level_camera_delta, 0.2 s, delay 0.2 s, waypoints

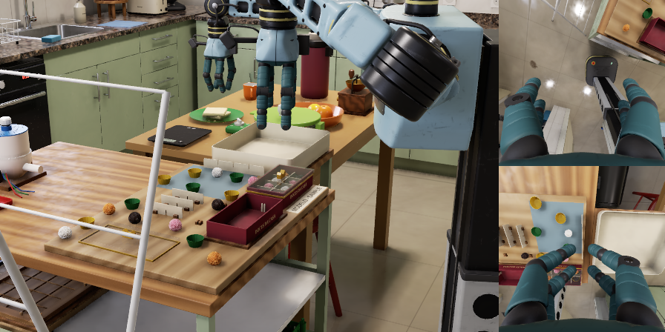R -81 444 1932, 0 100 -1, 40 1 91, 16, tips 19 -16 131, 19 16 131, -19 16 131, -19 -16 131. L 45 297 1117, 0 100 0, 11 0 99, 112, tips 19 66 131, 19 -66 131, -19 -66 131, -19 66 131. Base. Camera 708, 0 33 94, 100 0 0

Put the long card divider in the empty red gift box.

R500510501500499500500t500500500i500500500m500500500r500500500 L500509501500500500500 B500500501
